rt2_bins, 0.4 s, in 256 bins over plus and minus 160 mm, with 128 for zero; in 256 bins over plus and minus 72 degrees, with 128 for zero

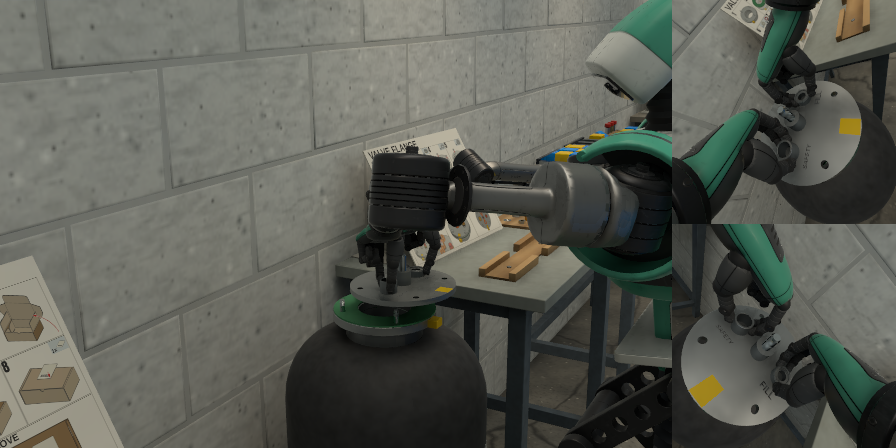R 497 -50 85, 1 0 -100, 93 37 1, 21, tips 14 28 124, 23 64 125, 4 65 125, -10 43 56, -22 42 51. L 497 57 88, 1 0 -100, -64 76 -1, 22, tips 15 -28 124, 24 -66 125, 5 -65 125, -10 -43 56, -22 -42 51. Base. Camera -185 1253 567, 53 -81 -26, -84 -55 -3

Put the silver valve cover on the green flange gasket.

0 152 128 121 128 127 128 239 128 128 128 128 128 128 128 128 128 128 128 128 128 128 128 153 128 121 128 128 128 234 128 128 128 128 128 128 128 128 128 128 128 128 128 128 128 128 128 128
